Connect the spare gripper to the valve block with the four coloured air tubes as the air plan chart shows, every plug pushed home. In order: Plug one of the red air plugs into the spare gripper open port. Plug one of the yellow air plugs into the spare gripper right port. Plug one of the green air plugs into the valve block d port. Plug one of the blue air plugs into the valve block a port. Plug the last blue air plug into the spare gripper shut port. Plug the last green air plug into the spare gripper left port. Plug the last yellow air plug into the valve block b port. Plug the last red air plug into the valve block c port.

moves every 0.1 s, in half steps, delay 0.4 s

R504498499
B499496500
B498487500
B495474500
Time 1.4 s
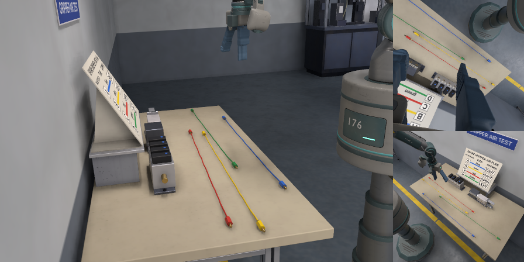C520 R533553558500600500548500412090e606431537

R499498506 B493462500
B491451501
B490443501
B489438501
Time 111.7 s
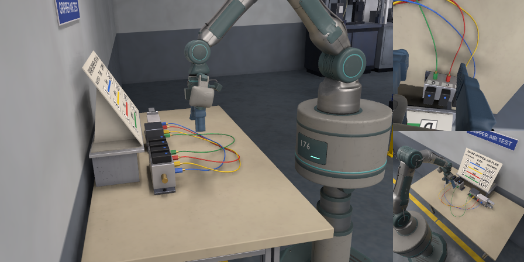C520 R498606537500600492518492402090e569482565

hold
hold
hold
hold
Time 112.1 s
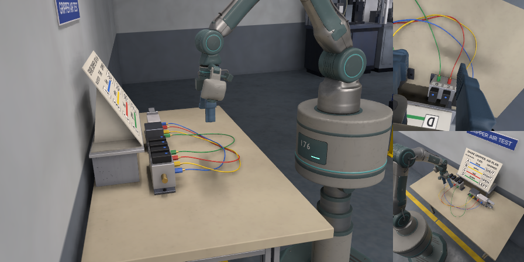C520 R505599539499600499518500402090e577477565

hold
R503498500
hold
hold
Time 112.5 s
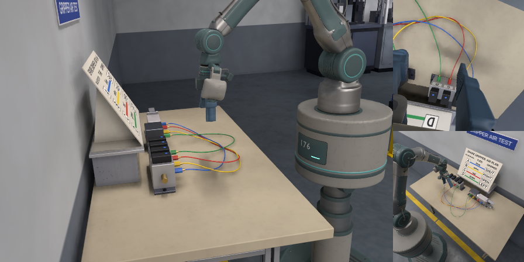C520 R505599539499600500518500402090e577477565

hold
hold
hold
hold
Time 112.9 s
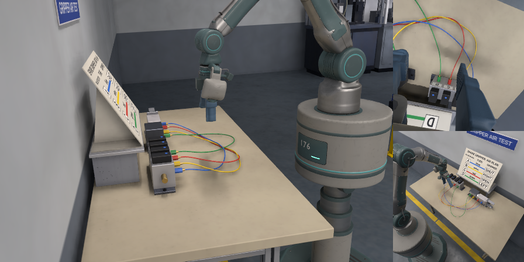C520 R505599539499600500518500402090e577477565

hold
hold
hold
hold
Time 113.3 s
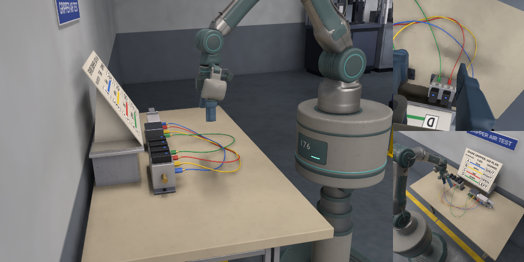C520 R505599539499600500518500402090e577477565

done
